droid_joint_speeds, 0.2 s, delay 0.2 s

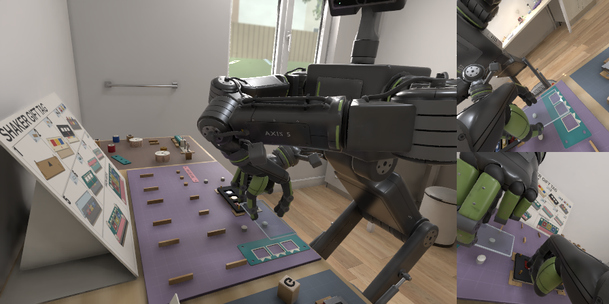R joints 87 -1 -114 119 -147 114 -42, 394 34 26, 38 -2 -92, 89 -25 38, 0, tips 21 44 80, 18 48 125, 6 44 74, -10 40 66, -23 38 59. L joints 90 33 -96 86 122 -105 -126, 403 164 64, -2 -4 -100, 100 -1 -2, 43, tips 15 -19 124, 23 -75 125, 7 -78 125, -10 -43 56, -22 -41 51. Torso joints 335. Base. Camera 683 568 345, -40 -86 -31, -91 40 5

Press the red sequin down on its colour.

[0.01, 0.01, -0.01, 0.01, 0.00, -0.01, 0.00, 1.00, 0.000, 0.000, 0.000, 0.000, 0.000, 0.000, 0.000, 0.000, 0.000, 0.000, 0.000, 0.000, 0.000, 0.000, 0.000, 0.00, 0.00, 0.00, 0.00, 0.00, 0.00, 0.00, 0.70, 0.000, 0.000, 0.000, 0.000, 0.000, 0.000, 0.000, 0.000, 0.000, 0.000, 0.000, 0.000, 0.000, 0.000, 0.000, 0.000, 0.000, 0.000, 0.00]
